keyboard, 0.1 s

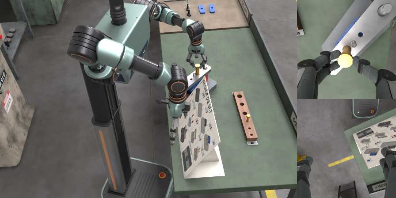R 40 998 864, 0 100 0, 32 0 95, 126, tips 0 -75 146, 12 74 147, -12 74 147. L 184 1243 1521, 6 100 -1, -99 6 13, 20, tips 0 19 145, 12 -19 146, -12 -19 146. Base. Camera 2358, -5 70 71, 100 7 0

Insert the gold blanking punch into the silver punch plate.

L> x15
